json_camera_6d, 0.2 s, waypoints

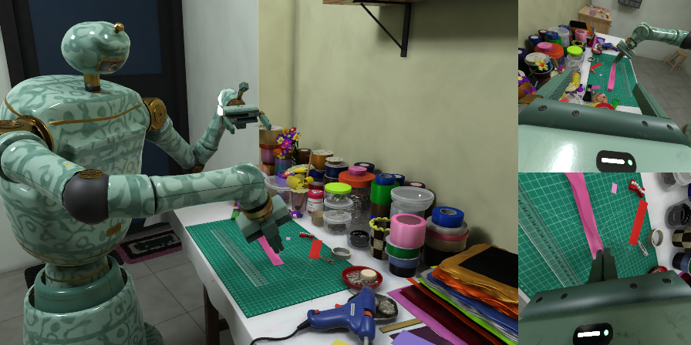R 42 172 961, 34 73 59, 88 -48 9, 2. L -27 -140 1285, 36 54 -76, -93 13 -34, 110. Camera 1252, 0 -96 -29
{"right": {"position": [0.042, 0.172, 0.961], "rotation": [-0.346, -0.486, 0.802, 0.875, -0.476, 0.089], "gripper": 0.002}, "left": {"position": [-0.027, -0.140, 1.285], "rotation": [0.081, -0.833, -0.548, -0.931, 0.134, -0.341], "gripper": 0.110}}

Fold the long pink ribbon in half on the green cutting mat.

{"right": {"position": [0.039, 0.189, 0.963], "rotation": [-0.347, -0.484, 0.804, 0.875, -0.476, 0.091], "gripper": 0.000}, "left": {"position": [-0.027, -0.140, 1.285], "rotation": [0.080, -0.833, -0.547, -0.931, 0.134, -0.341], "gripper": 0.110}}
